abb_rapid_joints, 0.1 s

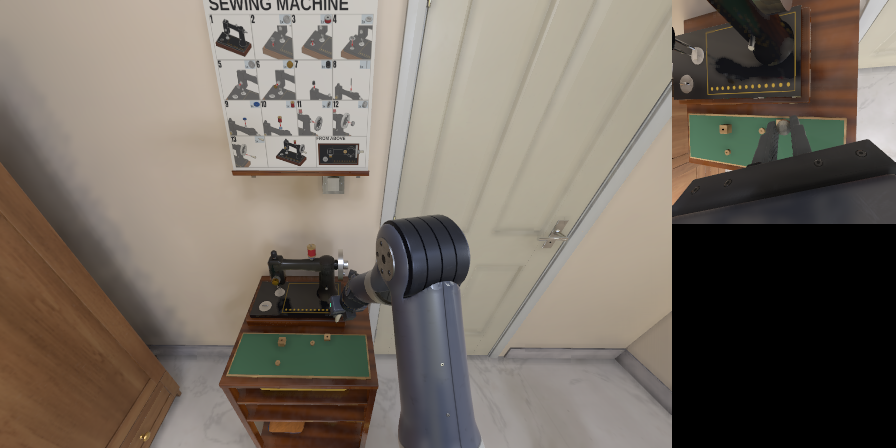R joints -13 39 101 31 20 -29, 524 144 140, 34 25 -91, 27 -95 -17, 19. Torso joints 522. Base. Head 0 32. Camera 31 154 810, 85 0 -53, 0 -100 0
MoveAbsJ [-12.6,38.9,101.2,31.0,19.7,-28.6], vmax, fine, tool0;
g_MoveTo 19.2;
Set_torso [522.5];
Set_base [0.0,0.0,0.0];
Set_head [0.1,32.0];

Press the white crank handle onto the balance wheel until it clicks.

MoveAbsJ [-2.7,40.5,99.7,52.4,27.0,-47.2], vmax, fine, tool0;
g_MoveTo 10.3;
Set_base [0.0,-0.1,0.0];
